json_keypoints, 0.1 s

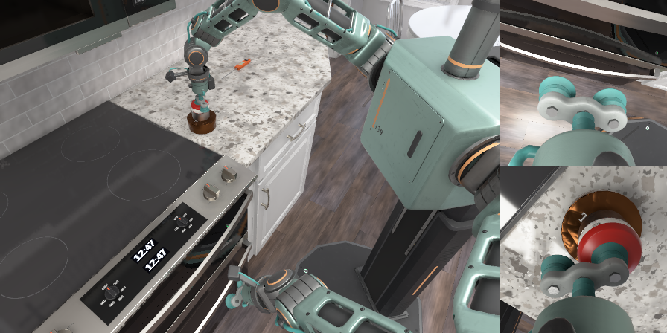R 548 -434 1018, 1 -3 -100, 30 -95 4, 0. L 528 163 887, 44 -44 -78, -70 -71 0, 40. Camera 564 487 1628, -14 -70 -70, -98 19 0
{"right": {"points": [547.1, -429.9, 1137.5, 545.3, -424.4, 1017.2, 551.2, -443.5, 1017.9]}, "left": {"points": [474.6, 216.0, 980.3, 506.8, 141.8, 886.7, 548.9, 184.6, 886.5]}}

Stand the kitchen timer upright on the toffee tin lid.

{"right": {"points": [548.6, -433.0, 1139.6, 545.4, -424.2, 1019.5, 551.3, -443.3, 1019.6]}, "left": {"points": [475.0, 215.7, 980.3, 507.2, 141.6, 886.6, 549.2, 184.4, 886.4]}}
